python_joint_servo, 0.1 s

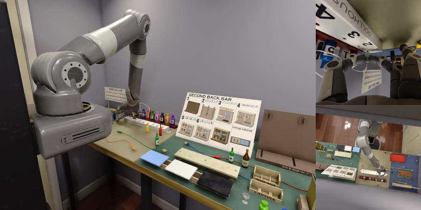R joints -8 55 23 108 -29 -23 -93, 608 406 912, 37 63 -68, -87 48 -3, 4, tips 0 -18 159, 30 95 176, 0 10 161, -30 95 176. Torso joints 861. Base. Camera -106 -501 1275, 73 64 -25, 66 -75 1
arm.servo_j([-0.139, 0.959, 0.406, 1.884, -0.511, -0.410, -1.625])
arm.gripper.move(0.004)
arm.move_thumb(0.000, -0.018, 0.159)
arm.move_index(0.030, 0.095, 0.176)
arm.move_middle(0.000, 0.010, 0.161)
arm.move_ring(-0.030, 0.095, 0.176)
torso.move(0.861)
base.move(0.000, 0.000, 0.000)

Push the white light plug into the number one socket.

arm.gripper.move(0.005)
arm.move_thumb(0.000, -0.019, 0.159)
arm.move_middle(0.000, 0.012, 0.161)
arm.move_ring(-0.030, 0.096, 0.176)
